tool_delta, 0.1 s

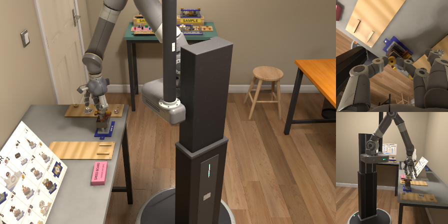R -349 884 1418, 0 100 0, -59 0 80, 17, tips 0 -21 175, 30 94 176, 0 19 177, -30 95 176. Base. Camera 1863, 0 54 84, 100 1 0

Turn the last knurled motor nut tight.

R500501498500500500487t500505498i500500500m500492497r500500500 B500500500
